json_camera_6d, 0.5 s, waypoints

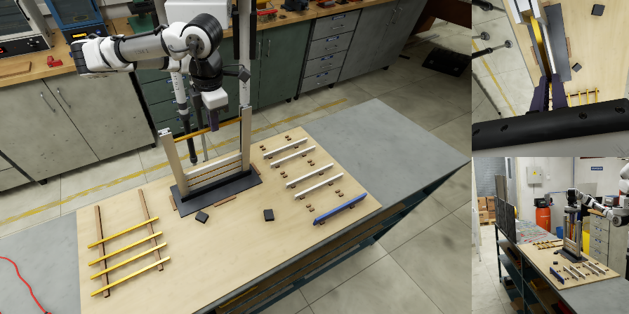R -60 -85 616, 2 65 76, 44 67 -59, 7. Base. Camera 695, -2 -66 -75
{"arm": {"position": [-0.060, -0.085, 0.616], "rotation": [0.896, -0.348, 0.277, 0.444, 0.673, -0.591], "gripper": 0.007}, "base": [0.000, 0.000, 0.000]}

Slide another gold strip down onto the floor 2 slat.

{"arm": {"position": [-0.058, -0.011, 0.700], "rotation": [0.895, -0.347, 0.278, 0.445, 0.670, -0.594], "gripper": 0.000}, "base": [0.000, 0.000, 0.000]}
